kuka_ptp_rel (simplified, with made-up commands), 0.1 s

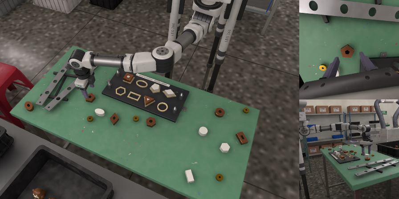R joints 21 93 96 70 -95 -86 4, 599 -518 65, 0 0 -100, -100 7 0, 62. Torso joints 615. Base. Camera 1272 -89 1023, -57 -10 -81, -18 98 0

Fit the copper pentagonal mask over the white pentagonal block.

PTP_REL {A1 0.13, A2 -0.42, A3 0.30, A4 -0.20, A5 0.27, A6 0.41, A7 0.05}
